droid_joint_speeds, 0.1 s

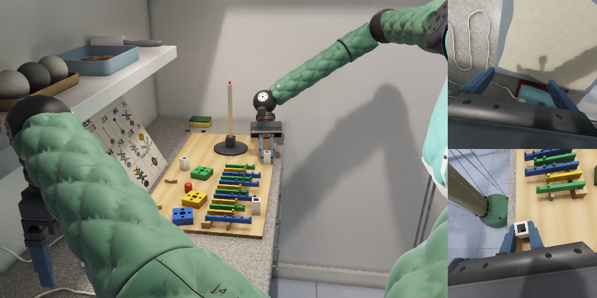R joints 23 86 -54 102 -51 61 -105, 529 -538 47, -8 69 -71, 99 11 0, 23. L joints 70 50 -68 99 78 -98 46, 807 303 245, 0 0 -100, 0 100 0, 110. Torso joints 871. Base. Camera 488 787 642, 13 -91 -40, -99 -14 -2

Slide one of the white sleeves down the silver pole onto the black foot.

[0.02, 0.03, 0.02, 0.03, 0.02, 0.02, 0.02, 1.00, 0.00, 0.00, 0.00, 0.00, 0.00, 0.00, 0.00, 0.00, 0.000, 0.000, 0.000, 0.00]
